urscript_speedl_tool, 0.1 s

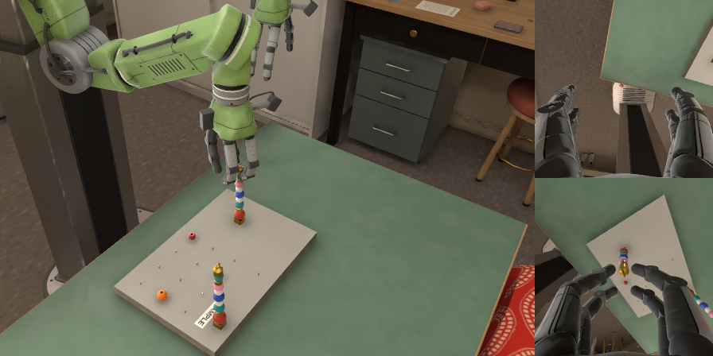R -43 572 716, -1 100 0, 47 0 -88, 21, tips 18 -19 147, 18 18 146, -18 17 146, -18 -18 146. L 28 503 1026, 0 100 0, -34 0 -94, 126, tips 18 74 147, 18 -74 147, -18 -74 147, -18 74 147. Base. Camera 726, 2 63 77, 100 -4 0

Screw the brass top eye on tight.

speedl(in_tool([0.003, 0.036, -0.015, -0.01, 0.00, -2.01]), a=5) # right
rq_move(213) # right
set_thumb([0.000, 0.000, 0.000]) # right
set_index([0.000, 0.000, 0.000]) # right
set_middle([0.000, 0.000, 0.000]) # right
set_ring([0.000, 0.000, 0.000]) # right
speedl(in_tool([0.000, 0.000, 0.000, 0.00, 0.00, 0.00]), a=5) # left
rq_move(0) # left
set_thumb([0.000, 0.000, 0.000]) # left
set_index([0.000, 0.000, 0.000]) # left
set_middle([0.000, 0.000, 0.000]) # left
set_ring([0.000, 0.000, 0.000]) # left
set_base([0.000, 0.000, 0.00])
